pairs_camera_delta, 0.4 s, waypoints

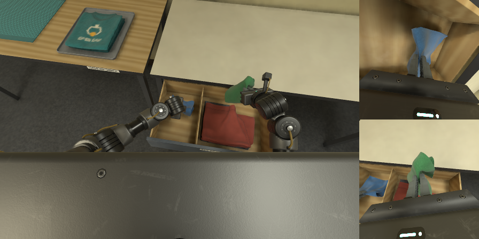R 307 -136 705, 0 -44 90, 98 -16 -7, 7. L -5 -60 872, 7 -1 100, 16 -99 -2, 8. Base. Head 0 66. Camera 866, 0 -41 -91

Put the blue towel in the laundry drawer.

R: position x=+0 y=+0 z=+0 rotation rx=+0.0 ry=+0.0 rz=-0.1 grip=-2 | L: position x=-12 y=+54 z=+13 rotation rx=-1.5 ry=+0.0 rz=+0.0 grip=-3 | head pan=+0.1 tilt=-0.1
